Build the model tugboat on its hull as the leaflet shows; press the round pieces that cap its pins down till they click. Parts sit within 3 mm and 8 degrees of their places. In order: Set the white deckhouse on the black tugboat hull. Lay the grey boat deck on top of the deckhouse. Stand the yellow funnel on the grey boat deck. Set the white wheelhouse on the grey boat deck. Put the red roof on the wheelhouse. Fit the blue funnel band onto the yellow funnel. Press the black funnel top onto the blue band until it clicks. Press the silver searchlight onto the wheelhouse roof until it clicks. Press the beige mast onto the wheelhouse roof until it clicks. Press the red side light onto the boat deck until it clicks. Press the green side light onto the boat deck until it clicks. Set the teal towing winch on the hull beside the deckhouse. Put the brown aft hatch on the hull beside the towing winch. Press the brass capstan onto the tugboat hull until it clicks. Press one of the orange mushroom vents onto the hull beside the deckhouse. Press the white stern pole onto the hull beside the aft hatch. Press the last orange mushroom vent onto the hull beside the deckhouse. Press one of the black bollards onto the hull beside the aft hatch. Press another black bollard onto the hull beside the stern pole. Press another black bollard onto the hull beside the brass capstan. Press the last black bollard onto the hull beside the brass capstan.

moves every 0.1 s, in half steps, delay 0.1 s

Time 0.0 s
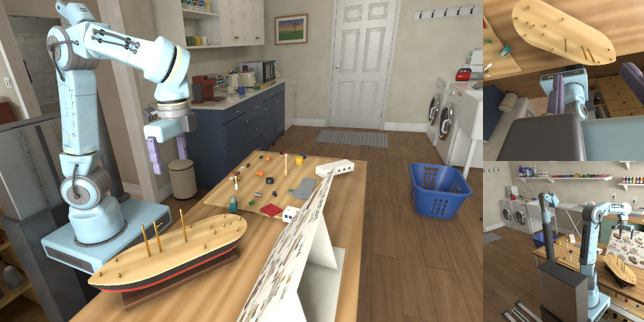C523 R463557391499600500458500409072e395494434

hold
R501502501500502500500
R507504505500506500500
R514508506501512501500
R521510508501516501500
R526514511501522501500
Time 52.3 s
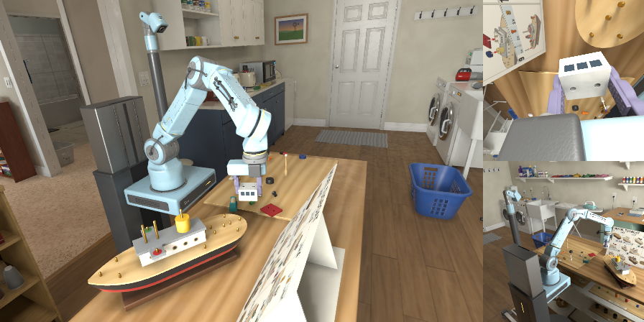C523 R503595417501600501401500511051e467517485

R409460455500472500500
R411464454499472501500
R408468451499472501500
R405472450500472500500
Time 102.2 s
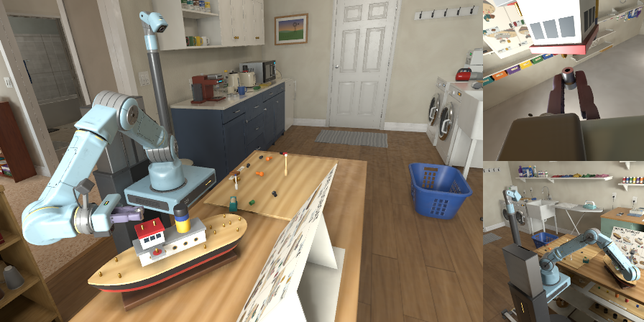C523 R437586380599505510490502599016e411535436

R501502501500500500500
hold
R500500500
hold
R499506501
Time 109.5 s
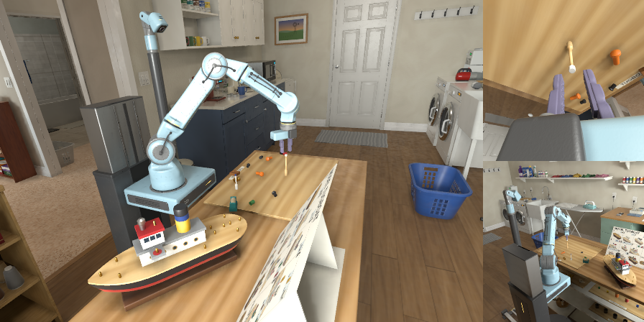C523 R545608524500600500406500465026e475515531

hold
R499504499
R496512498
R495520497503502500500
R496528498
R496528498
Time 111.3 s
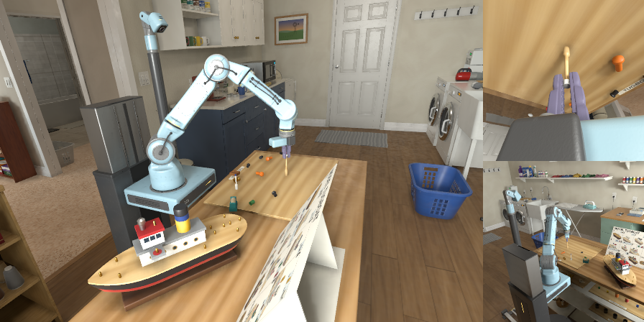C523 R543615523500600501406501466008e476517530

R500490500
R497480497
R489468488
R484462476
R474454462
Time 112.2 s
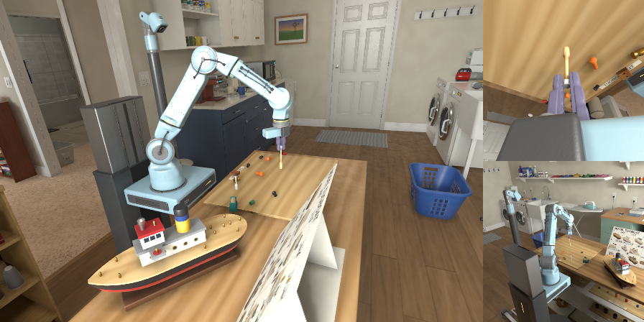C523 R535600512500600501406501466008e465508525

R445450423
R444454422
R442456420497500500500
R440458420
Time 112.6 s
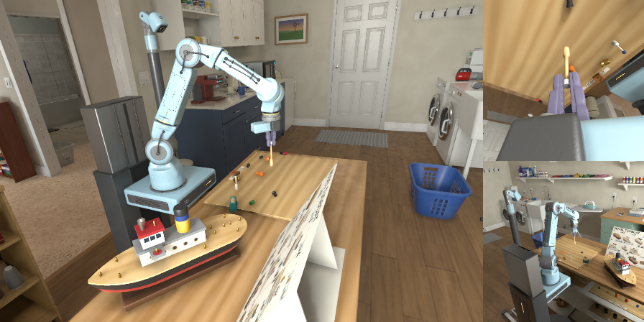C523 R523589495500600502406501466008e453501518

R442460420
R441464416
R440464417
R440466417
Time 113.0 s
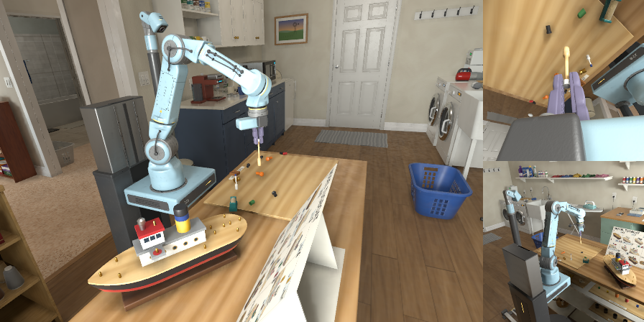C523 R510580477501600501406501466008e443497513

R440468414
R438472416
R438472416
R440474417
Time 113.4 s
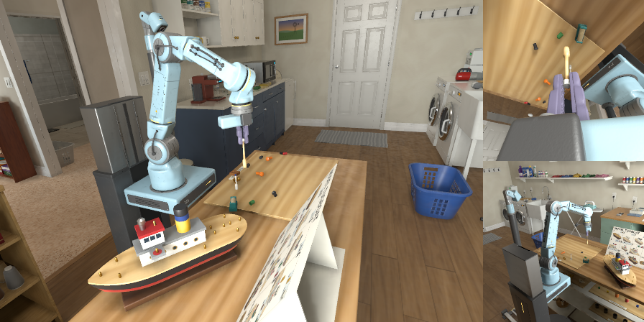C523 R494572457501600501406501466008e436495508

R440476414
R438478416500498500500
R437480414
R438482416
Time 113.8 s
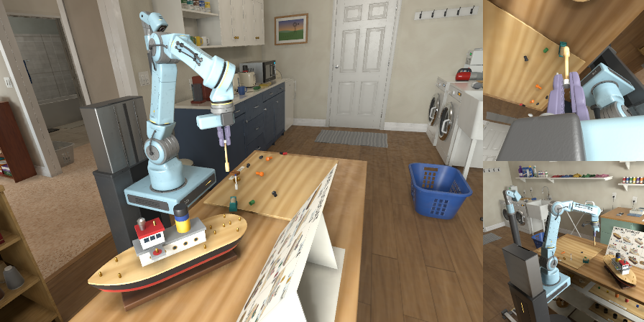C523 R483567441501600501406501465008e435496504

R439484413e513512467
R439488413
R439490413
R437492414
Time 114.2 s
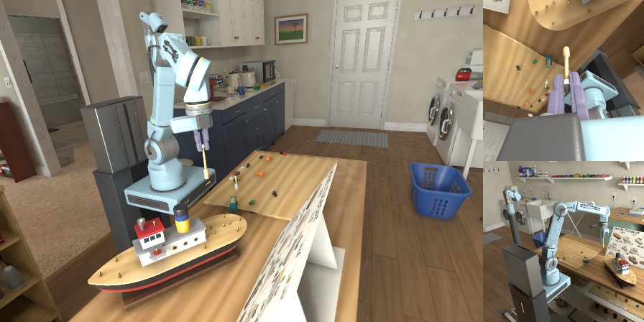C523 R469564422501600501406501465008e437498496

R436494413
R437500414
R438504416
R445510426499500499500
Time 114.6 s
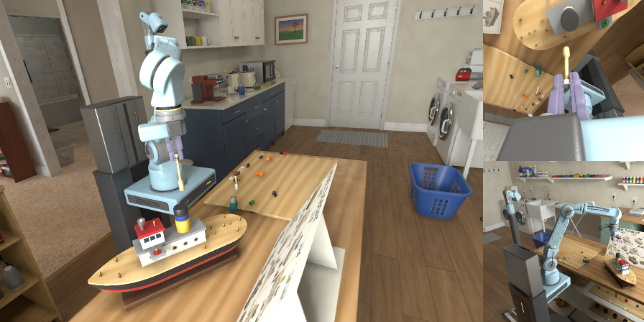C523 R455563403501600501406502465008e438503482

R453514435
R462518448
R474522462
R487522482
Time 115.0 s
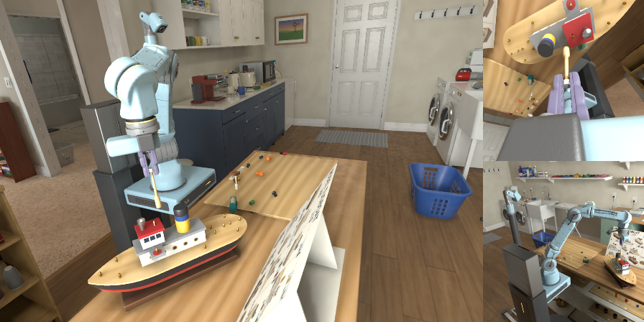C523 R444566389502600501407502465008e437509470

R496518496
R500510500
hold
hold
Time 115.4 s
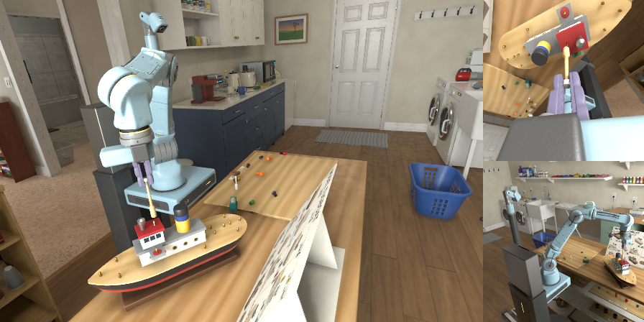C523 R442569387502600501406502465008e437511468

hold
R499502499
R497504497501500501500
R499506499
R501508499
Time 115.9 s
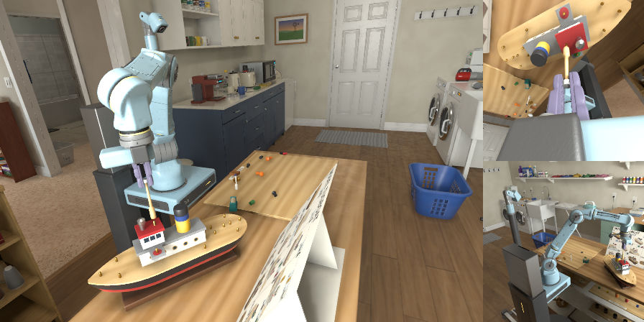C523 R442570386501600501406502465008e437511467

R500508500
R500510500
R500510500
R500512500
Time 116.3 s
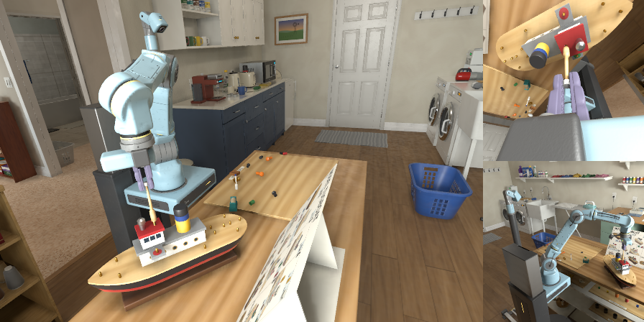C523 R442572386501600502406502465008e438511467

R500516500
R500518500
R500518500
R500518500
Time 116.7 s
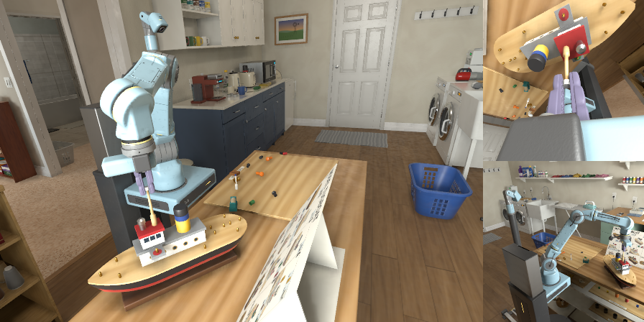C523 R442574386501600501406501465008e438512466

hold
hold
R501512501500500500500
R501506501
R500500500
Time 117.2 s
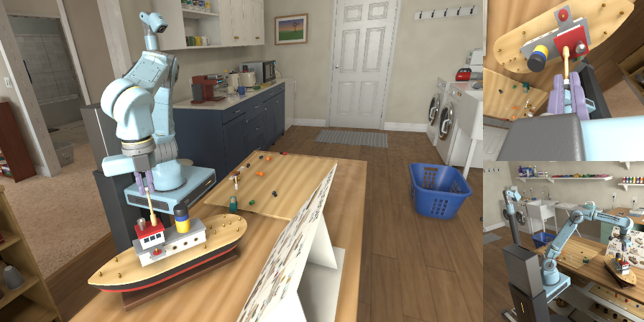C523 R442575386501600500406501465008e438511467

R500496500
hold
hold
R501496501499500499511
hold
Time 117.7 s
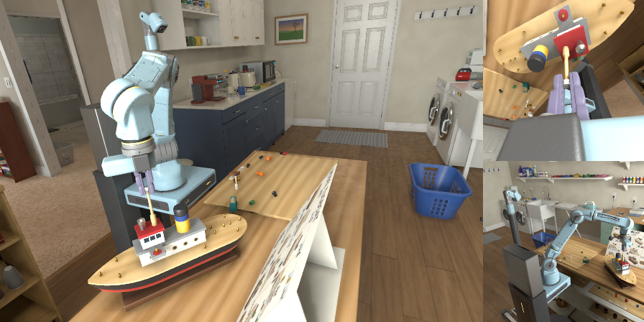C523 R442574386501600500406501465009e438511467

hold
hold
R500500500
R501490501
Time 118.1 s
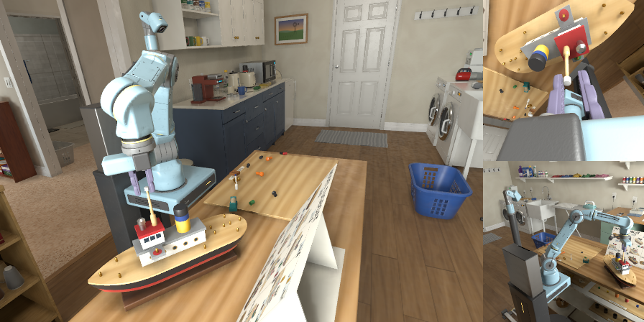C523 R442574386501600500406501465019e438511467

R503480503
R506468510499498501500
R513464523499494501500
R525468550499490499500
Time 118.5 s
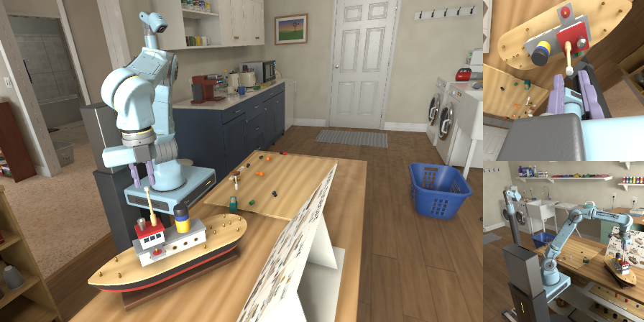C523 R443569388501600500407501464019e437510469

R537480572497484497500
R546488588496480498500
R550494595496478498500
R551498599496478498500
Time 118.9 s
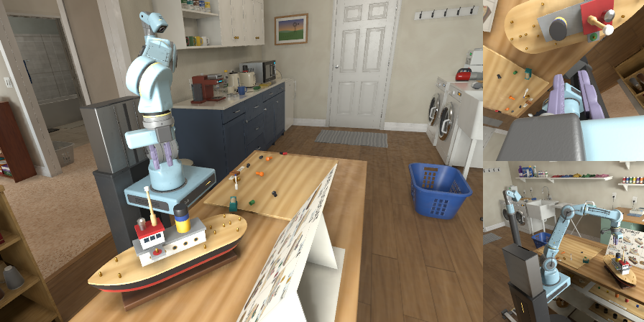C523 R452565404503600497412501452019e435502482

R551502599495478497500
R552506601495478497500
R552508601497478497500
R552512601497478497500
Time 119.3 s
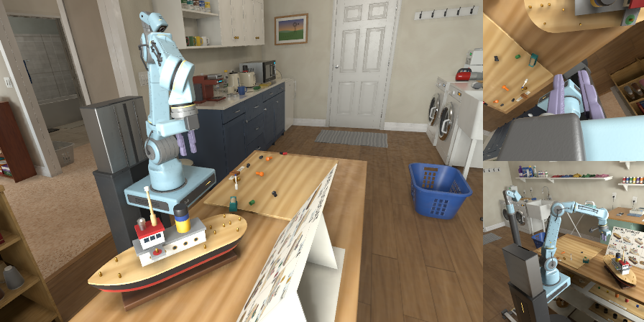C523 R463566426506600494422501438019e428495499

R552514601496478496500
R551514599496478496500
R552516598497478497512
R552518598497478497500
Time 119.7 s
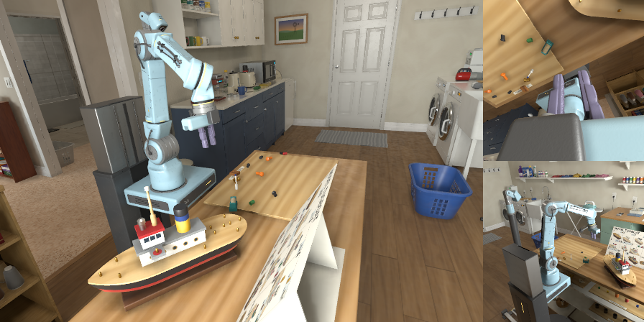C523 R475569448509599492433500426019e420493510

R551520599496480496500
R551520599498480494500
R552522598499478496500
R552524598499478496500
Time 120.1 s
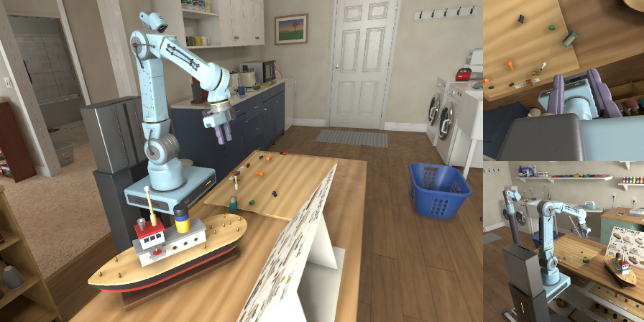C523 R486573469514599491446500416031e416492515

R549526598498478494500
R551526599498478494500
R551528599499478496500
R549530598499478496500
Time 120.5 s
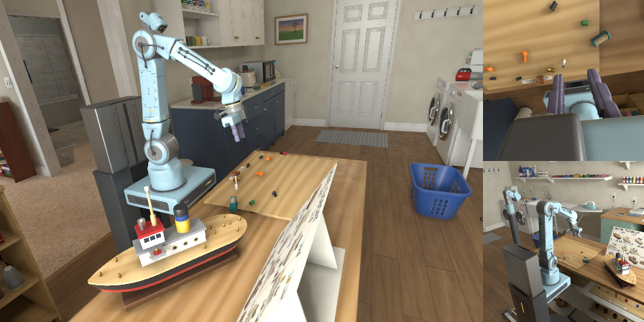C523 R497579490518598492460500408031e418492517

R549530598498478494500
R551530597499480493500
R551532597500480494500
R551534597500478494500
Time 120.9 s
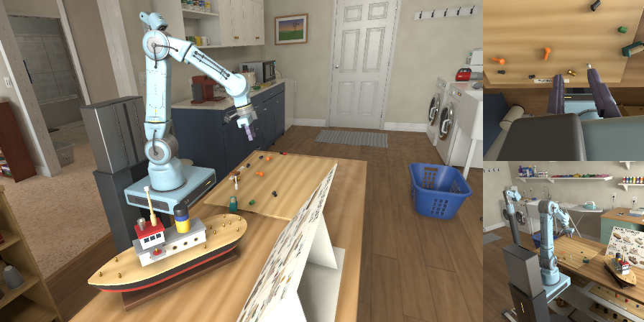C523 R508585512523597494475500403031e426493519

R549536598500478494500
R548538596500480494500
R550538595500480494500e563520532
R550540595500480494500
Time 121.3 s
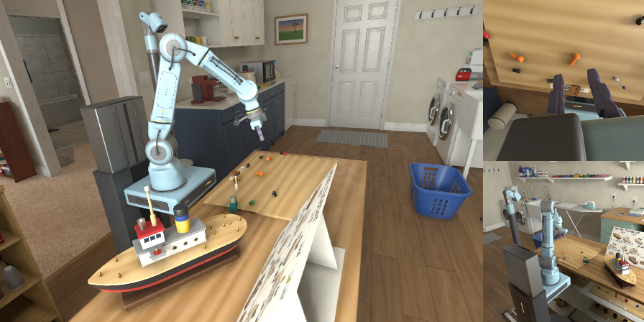C523 R519593532528596498491500400031e438496522

R548542596500480494500
R547544592500480494500
R547546592500480494500
R546548591500480494500
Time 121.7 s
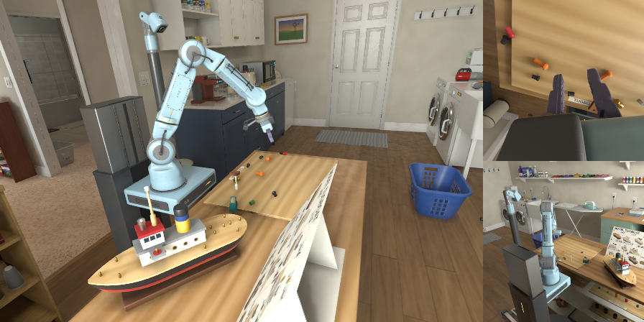C523 R530603553531595502507500400031e453501530

R546550591500480494500
R546552588500480494500
R545554583500482494500
R539554575502484496500
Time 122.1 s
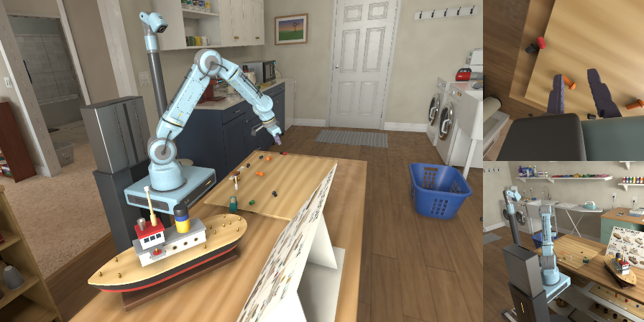C523 R540614573534594507522500402031e466511541

R536552564502486496500
R528546547502490496500
R521540535501492499500
R512530519501496499500
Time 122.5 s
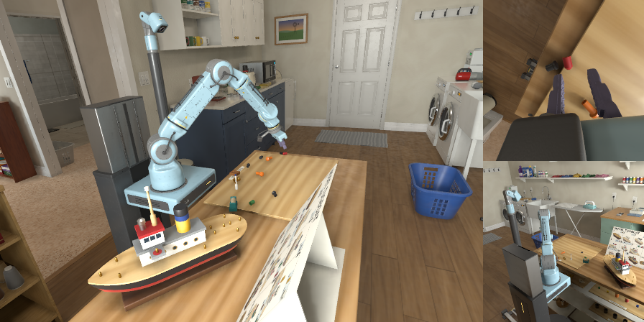C523 R547625586535593511531500405031e476522549

R508520506
R501510501
hold
hold
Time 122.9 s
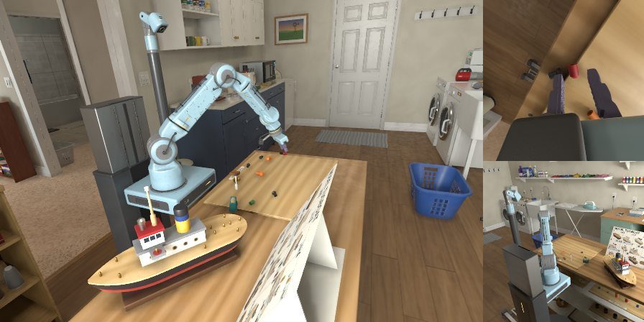C523 R549629587535593512532500405031e479525551

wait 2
R503506497
R504514496
R504524496
R506526498
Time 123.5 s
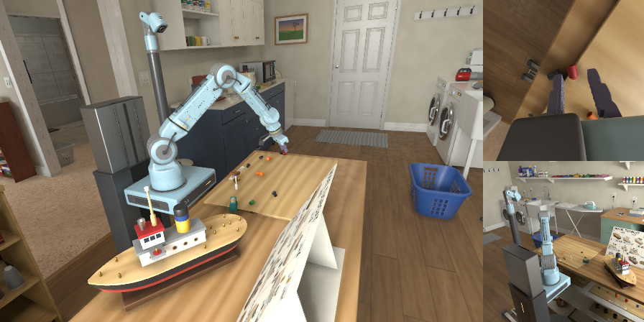C523 R549630587535593512532500405031e480526551

R506524498499498501500
R504516496
R501506499500500500500
hold
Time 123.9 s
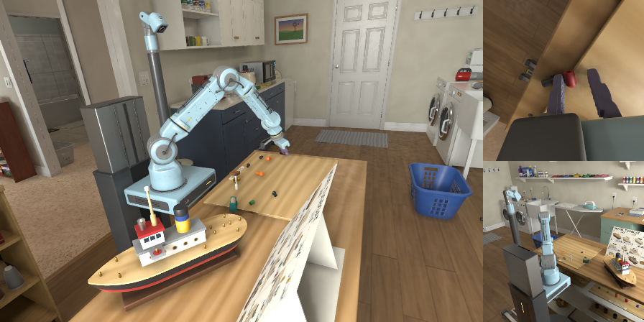C523 R550635586535593512533500406031e482529552

hold
R499500499500500500469
hold
hold
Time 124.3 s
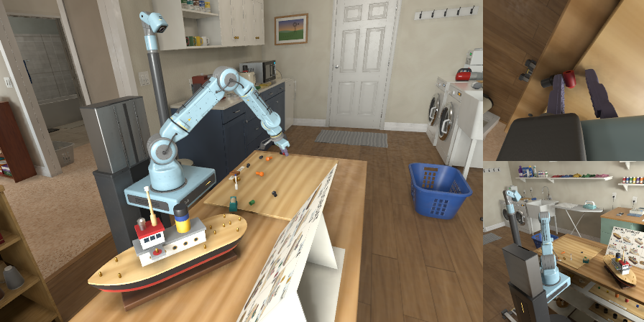C523 R550635586535593512533500406024e482529552

hold
hold
hold
hold
